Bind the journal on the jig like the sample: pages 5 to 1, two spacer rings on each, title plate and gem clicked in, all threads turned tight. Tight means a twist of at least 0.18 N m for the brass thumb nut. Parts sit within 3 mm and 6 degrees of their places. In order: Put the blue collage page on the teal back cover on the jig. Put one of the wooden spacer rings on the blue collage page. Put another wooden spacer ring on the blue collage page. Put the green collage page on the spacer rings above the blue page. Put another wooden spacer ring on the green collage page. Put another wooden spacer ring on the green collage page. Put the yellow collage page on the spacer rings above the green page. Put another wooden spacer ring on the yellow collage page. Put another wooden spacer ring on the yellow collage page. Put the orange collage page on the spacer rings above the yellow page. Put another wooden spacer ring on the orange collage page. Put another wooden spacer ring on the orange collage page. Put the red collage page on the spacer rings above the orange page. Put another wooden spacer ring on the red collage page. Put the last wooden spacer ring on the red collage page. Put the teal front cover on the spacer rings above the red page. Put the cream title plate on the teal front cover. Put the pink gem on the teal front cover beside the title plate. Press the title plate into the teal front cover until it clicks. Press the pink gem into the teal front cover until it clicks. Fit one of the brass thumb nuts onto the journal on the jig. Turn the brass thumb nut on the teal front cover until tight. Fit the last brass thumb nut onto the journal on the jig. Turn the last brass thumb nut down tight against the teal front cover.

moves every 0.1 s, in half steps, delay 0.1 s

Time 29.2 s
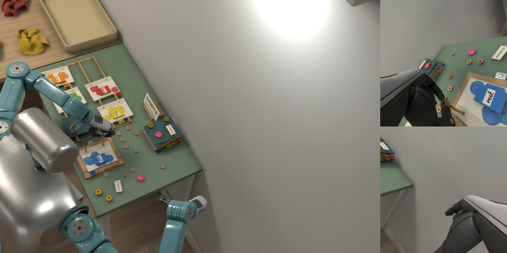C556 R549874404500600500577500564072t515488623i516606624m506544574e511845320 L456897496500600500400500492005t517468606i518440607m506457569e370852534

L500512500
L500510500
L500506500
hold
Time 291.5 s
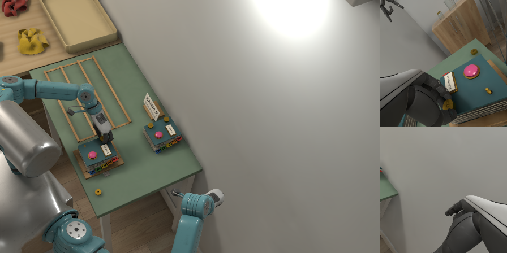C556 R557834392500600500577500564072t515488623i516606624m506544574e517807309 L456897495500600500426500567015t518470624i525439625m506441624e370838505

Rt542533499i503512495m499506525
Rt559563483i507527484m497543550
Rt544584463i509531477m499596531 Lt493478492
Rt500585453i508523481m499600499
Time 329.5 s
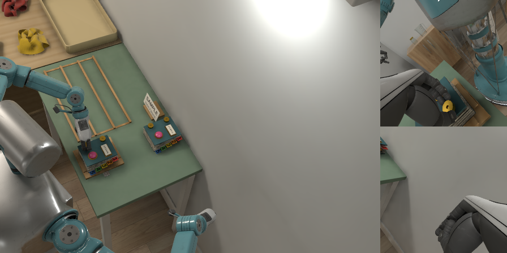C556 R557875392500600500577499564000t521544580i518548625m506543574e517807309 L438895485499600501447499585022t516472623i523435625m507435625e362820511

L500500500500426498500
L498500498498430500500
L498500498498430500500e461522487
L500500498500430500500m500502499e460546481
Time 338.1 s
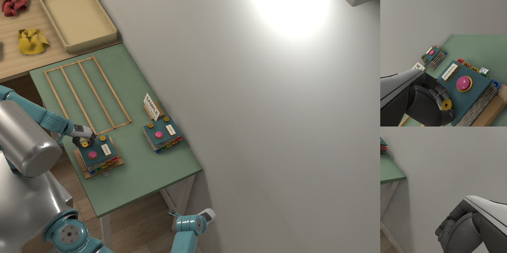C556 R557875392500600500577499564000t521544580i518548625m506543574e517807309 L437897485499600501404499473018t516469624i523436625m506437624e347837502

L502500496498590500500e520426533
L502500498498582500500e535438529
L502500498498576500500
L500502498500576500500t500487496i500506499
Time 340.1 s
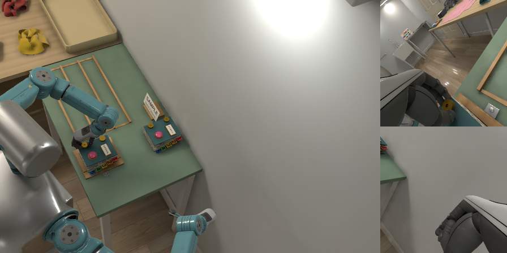C556 R557875392500600500577499564000t521544580i518548625m506543574e517807309 L438896485500600500597500523018t515470624i524437625m507437624e401822503

Lt500495499i500502500m500501500
Lt500501500i500499500m500499500
hold
Lt500501500i500498500m500498500
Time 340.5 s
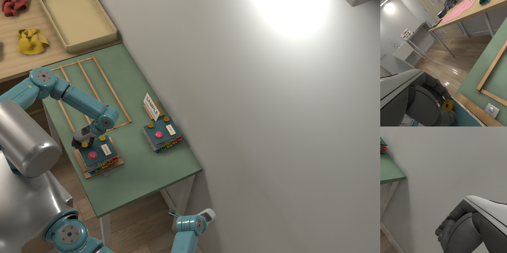C556 R557875392500600500577499563000t521544580i518548625m506543574e517807309 L438897485500600500597500523021t515472624i524436625m507437624e401822503

L498500500500502500500
Li500499500
L500498500
L500496500500498500500t500498499
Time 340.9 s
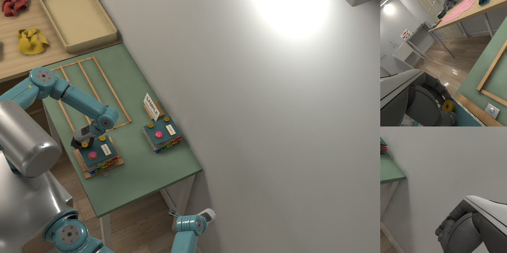C556 R557875392500600500577499563000t521544580i518548625m506543574e517807309 L438897485500600500598500522024t515473624i524434625m507435625e401822503

L500494500500472500500
L500494500500440500500e479502509
L500498502500412500500
L500500502500396500500
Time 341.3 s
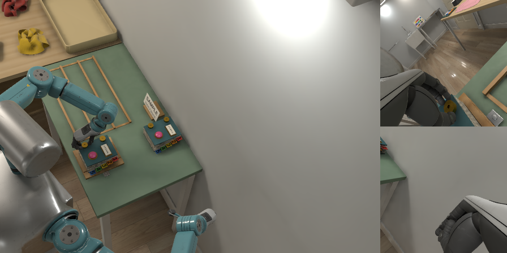C556 R557875392500600500577499563000t521544580i518548625m506543574e517807309 L438895485500600500588500548023t514473624i524434625m507435625e399822504

L500502500500388500500t501498500e427508521
L500500500500384500500
L498500500500384500500e403500518
L498500500500384498500
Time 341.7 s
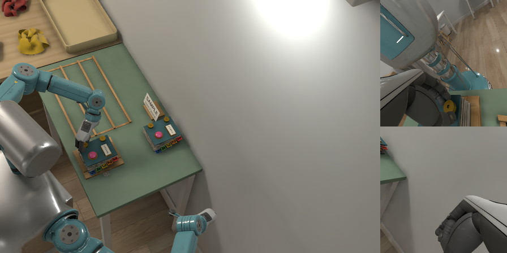C556 R557875392500600500577499564000t521544580i518548625m506543574e517807309 L438896485499600501525500597022t515472624i524434625m507435625e384824509

L498500500500384498500e396490507
L498500500500386498500t501499500
L498500498498396498500
L500500500500410498500
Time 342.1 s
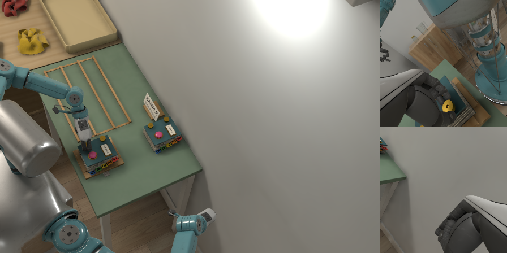C556 R557875392500600500577499564000t521544580i518548625m506543574e517807309 L437896485499600501445499584022t515471624i524434625m507434625e364822510

L500500500500418500500t500501500e454480496
L500500498500424500500m500501499
L501498496498426498500i500501500e459518487
L499500496498426498500m500501500e458544479
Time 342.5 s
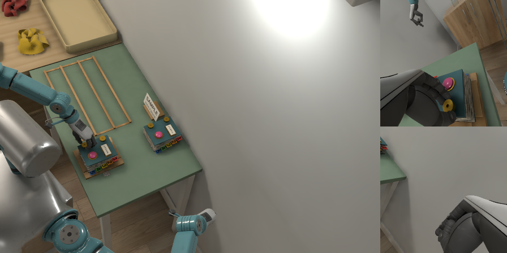C556 R557875392500600500577499563000t521544580i518548625m506543574e517807309 L438896485499600501408499540023t515472624i524434625m507435624e353819509

L498500498500418500500e463564471
L502500500502408500500e478578467
L501502504502398500500
L499500504502390498500
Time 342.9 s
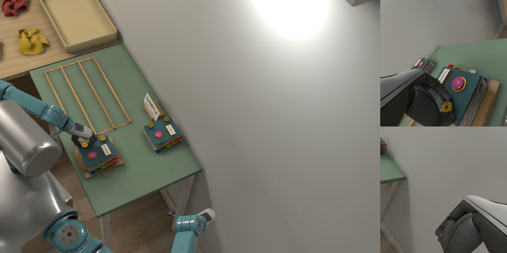C556 R557875392500600500577499563000t521544580i518548625m506543574e517807309 L437896484499600500402499480023t515472624i524435625m507434625e346831504

L502500502502392498500m500502499
L502502502500402498500m500502499
L500506500500426500500t500497500i500504500m500499500
L500506500502462502500
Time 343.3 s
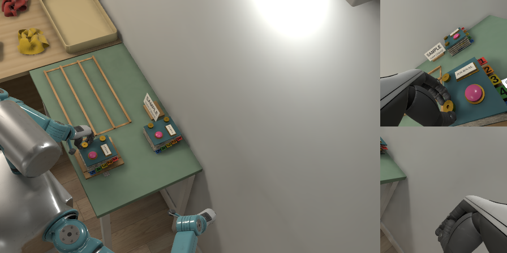C556 R557875392500600500577499563000t521544580i518548625m506543574e517807309 L438896485501600499440500420022t515472624i524435625m507435624e354847498

Lt500502500i500505500
L500504500t501496499i499501499m500502500
Lt501489498i499503499m499505499
Lt502484496i499506498m499507498
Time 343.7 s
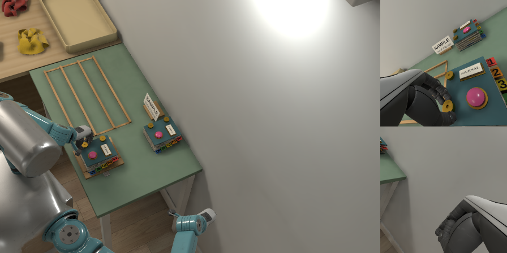C556 R557875392500600500577499563000t521544580i518548625m506543574e517807309 L438896485500600500448500414021t515472624i524437625m507435625e358851496

L500502500500514500500
L500502500500546500500t502486496i499509497m500505498
L502502500500576500500
L502502500500600500500
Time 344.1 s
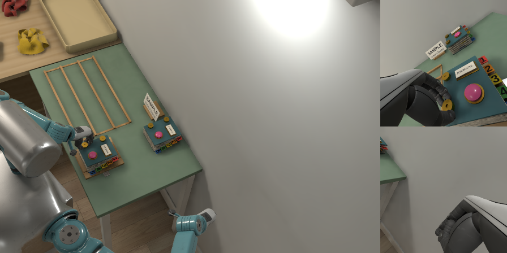C556 R557875392500600500577499564000t521544580i518548625m506543574e517807309 L438896485500600501431500427018t515470624i524437625m506437624e355849497

L500502498498610502500i498508498
L500502498498610502500e474424529
L500502498498602500500e502424533
L500502498498590498500e522430531
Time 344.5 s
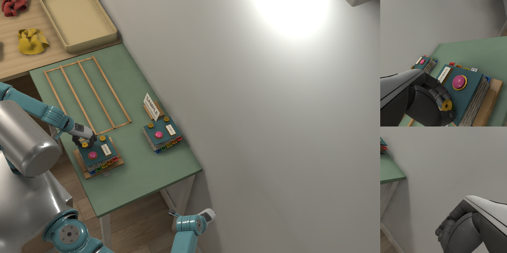C556 R557875392500600500577499563000t521544580i518548625m506543574e517807309 L438897485499600501400499495018t515470624i524437625m506437624e346834503

L500502498498580500500e535440529
L500502500498576500500
L500502500500578500500
L500502498500580500500
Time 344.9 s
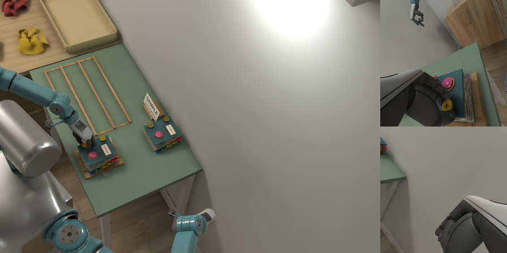C556 R557875392500600500577499563000t521544580i518548625m506543574e517807309 L438897485500600501414500551018t515470624i524437625m506438624e352822509

L500502498498588502500
L500502498498602502500
L501502496500612502500e595514502
L501502496500616500500
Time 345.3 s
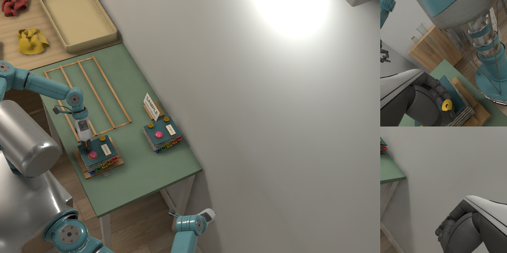C556 R557875392500600500577499563000t521544580i518548625m506543574e517807309 L438897485500600500464500593018t515470624i524437625m506438624e363824510

L498502498500616502500
L498502498500616502500e602500487
L498502498500618502500
L498502498502618502500
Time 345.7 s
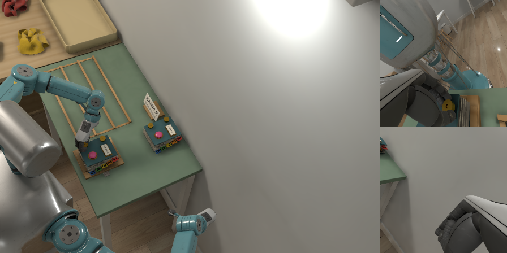C556 R557875392500600500577500563000t521544580i518548625m506543574e517807309 L438897485501600500544500590018t515470624i524437625m506438624e384826508

L498502498502612502500e571490479
L498502498502598502500
L498502500502576502500
L498502500500542502500
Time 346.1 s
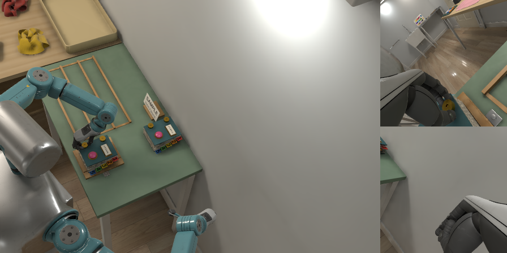C556 R557875392500600500577499563000t521544580i518548625m506543574e517807309 L438897485500600500593500536017t516470624i524437625m506438624e398824504

hold
Lt501485496m500503500
hold
hold
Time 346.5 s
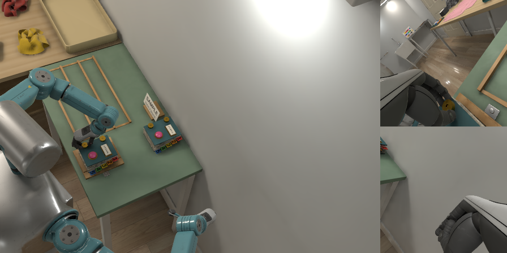C556 R557875392500600500577499564000t521544580i518548625m506543574e517807309 L438897485500600500597500525018t516470624i524437625m506438624e400823504

hold
Lt500486496
Lt500493498i499504499m500501499
Lt501500500i500499500m500499500
L498502498t500501500
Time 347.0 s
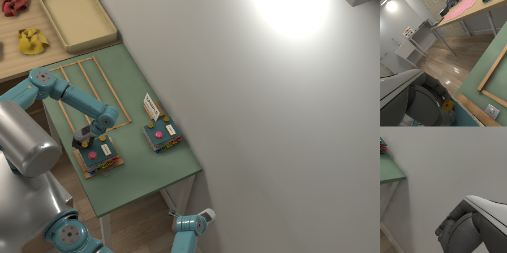C556 R557875392500600500577499563000t521544580i518548625m506543574e517807309 L438897485500600500597500525018t515471624i524437625m506438624e400823504

Lt500501500i500498500m500498500
Lt500501500i500498500m500498500
hold
L500498500
L500494500
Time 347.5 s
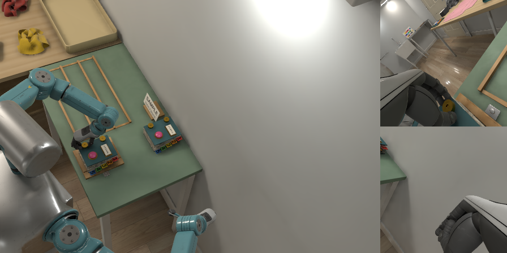C556 R557875392500600500577499564000t521544580i518548625m506543574e517807309 L438897485500600500597500525023t515473624i524435625m506436625e400824503

L500494500500480498500
L502494502500448498500
L500498502500418500500e464504514
L500500502500398500500
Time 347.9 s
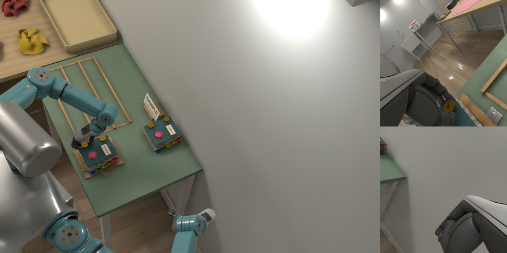C556 R557875392500600500577499563000t521544580i518548625m506543574e517807309 L438896485501600500591500541024t515474624i524434625m506435625e398824504

L500500500500388500500i500499500m500499500
L500500500500384500500e415504519
L498500502500384500500m500498501
L498500502498384500500
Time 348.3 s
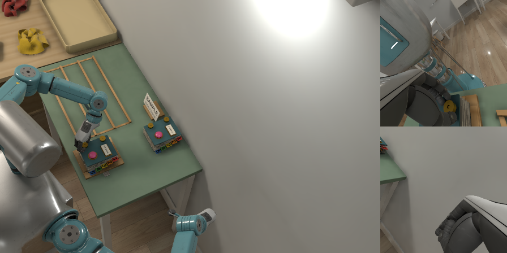C556 R557875392500600500577499563000t521544580i518548625m506543574e517807309 L438896485500600501536499593025t515474624i524434625m506435625e384825508

L498500500498384500500e396492507
L500500500500386498500
L500500500500394498500
L498500498500408498500
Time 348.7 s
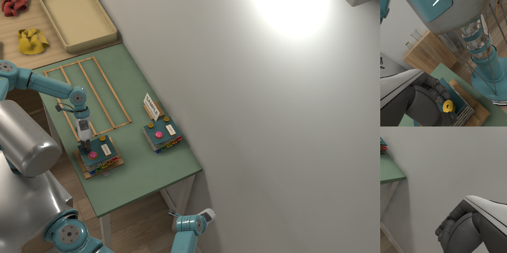C556 R557875392500600500577499564000t521544580i518548625m506543574e517807309 L438896485499600501454499589025t515473624i524433625m506433626e363824510

L498500498500418500500
L498500498498422500500
L501500496498422498500e460520485
L501500496500422500500e461546477
